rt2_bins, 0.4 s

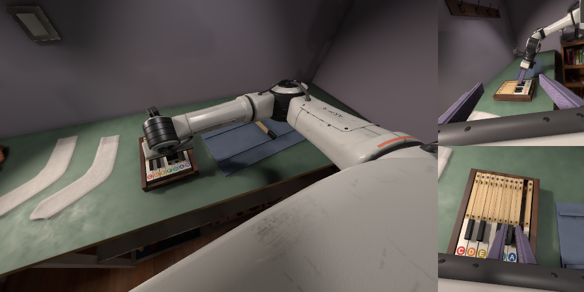R 512 -38 60, 49 -5 -87, -10 -100 0, 19. L 420 336 261, 30 -95 -12, -95 -28 -13, 128. Base. Head -27 50. Camera 139 -35 503, 57 -29 -77, -45 -89 0

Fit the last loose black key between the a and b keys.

0 127 122 150 128 128 128 223 128 128 128 128 128 128 0 128 128 128 128 128
